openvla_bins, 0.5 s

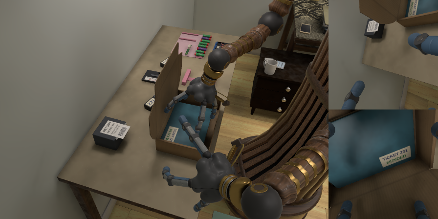R 116 15 1161, -31 71 63, -94 -12 -32, 195, tips 0 -110 179, 110 0 179, 0 110 179, -110 0 179. L 69 161 796, -47 -12 87, 87 -25 43, 115, tips 0 68 179, 140 0 163, 0 -67 179, -146 0 157. Base. Camera 1776, -1 -71 -71

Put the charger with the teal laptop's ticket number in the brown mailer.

134 116 136 121 139 132 231 128 138 128 118 128 128 128 118 128 138 128 129 128 128 128 128 128 128 121 128 119 128 128 128 128 128 138 128 128 128 128 128 128 128
